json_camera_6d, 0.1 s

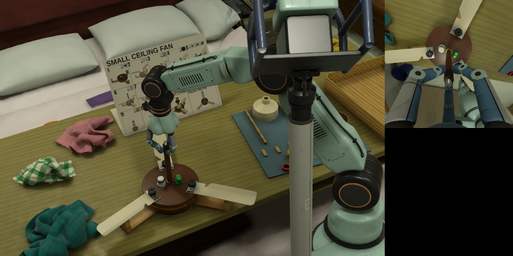R -81 64 1571, 6 76 65, 99 -13 6, 13, tips 0 -14 146, 12 7 146, -12 7 146. Base. Camera 1290, -6 -76 -65
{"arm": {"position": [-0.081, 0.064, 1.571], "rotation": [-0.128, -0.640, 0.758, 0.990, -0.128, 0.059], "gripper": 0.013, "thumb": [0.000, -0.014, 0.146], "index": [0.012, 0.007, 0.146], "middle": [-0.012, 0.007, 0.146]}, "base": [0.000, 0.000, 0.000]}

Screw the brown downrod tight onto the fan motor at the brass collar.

{"arm": {"position": [-0.082, 0.064, 1.571], "rotation": [0.159, -0.649, 0.744, 0.986, 0.060, -0.158], "gripper": 0.000, "thumb": [0.000, -0.005, 0.142], "index": [0.001, 0.001, 0.140], "middle": [-0.002, 0.000, 0.140]}, "base": [0.000, 0.000, 0.000]}
